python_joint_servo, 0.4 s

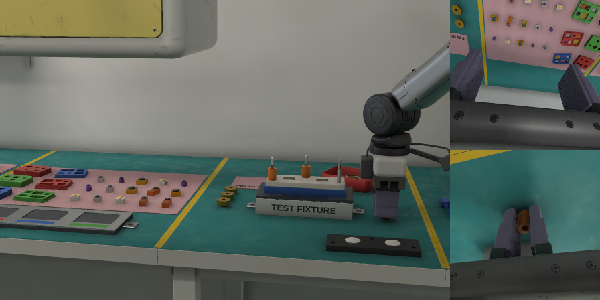R joints 75 61 -119 99 72 -50 -43, 425 -389 23, 0 0 -100, -100 1 0, 15. L joints 81 34 -82 116 85 -96 80, 448 107 295, 0 0 -100, 0 100 0, 94. Torso joints 402. Base. Camera -658 -294 369, 96 18 -22, 18 -98 0
right.servo_j([1.306, 1.060, -2.076, 1.732, 1.262, -0.879, -0.744])
right.gripper.move(0.015)
left.servo_j([1.422, 0.602, -1.425, 2.019, 1.486, -1.679, 1.404])
left.gripper.move(0.094)
torso.move(0.402)
base.move(0.000, 0.000, 0.000)

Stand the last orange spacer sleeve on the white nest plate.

right.servo_j([1.398, 1.106, -2.033, 1.853, 1.289, -1.008, -0.715])
right.gripper.move(0.000)
left.servo_j([1.422, 0.602, -1.425, 2.018, 1.486, -1.679, 1.403])
